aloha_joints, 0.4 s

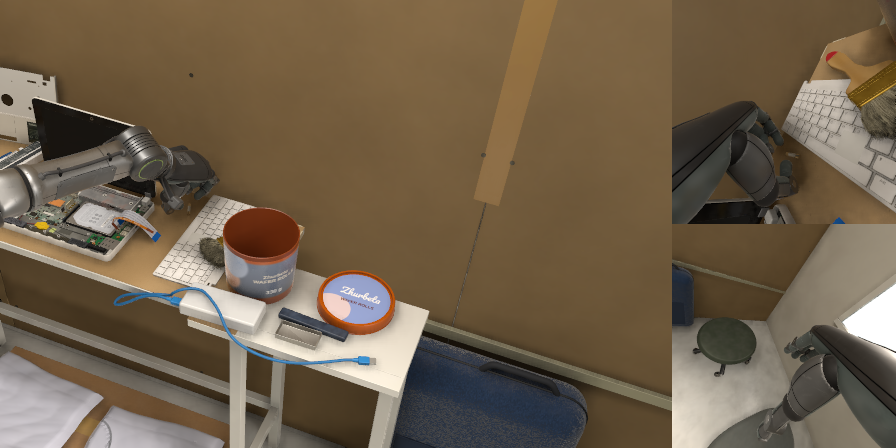R joints 28 47 96 43 -84 12, 688 -494 233, 0 0 -100, 100 0 0, 114, tips 18 -13 147, 25 124 148, 5 125 149, -15 125 145, -33 123 122. L joints 15 49 59 28 -43 4, 606 794 14, -4 29 -95, -95 -32 -6, 14, tips 20 -33 128, 21 -79 129, 8 -51 88, -12 -48 79, -26 -47 71. Torso joints 762. Camera 262 -434 1067, 37 66 -65, 90 -42 9
[0.263, 0.856, 1.026, 0.496, -0.758, 0.067, 0.13, 0.020, -0.033, 0.128, 0.021, -0.079, 0.129, 0.008, -0.051, 0.088, -0.012, -0.048, 0.079, -0.026, -0.047, 0.071, 0.483, 0.816, 1.681, 0.747, -1.470, 0.215, 1.00, 0.018, -0.013, 0.147, 0.025, 0.124, 0.148, 0.005, 0.125, 0.149, -0.015, 0.125, 0.145, -0.033, 0.123, 0.122, 0.762]

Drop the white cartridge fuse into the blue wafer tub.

[0.275, 0.837, 0.972, 0.491, -0.715, 0.044, 0.13, 0.020, -0.033, 0.128, 0.020, -0.079, 0.130, 0.008, -0.051, 0.088, -0.012, -0.048, 0.079, -0.025, -0.047, 0.071, 0.483, 0.816, 1.680, 0.747, -1.470, 0.215, 1.00, 0.018, -0.013, 0.147, 0.025, 0.124, 0.148, 0.005, 0.125, 0.149, -0.015, 0.125, 0.145, -0.033, 0.123, 0.122, 0.762]
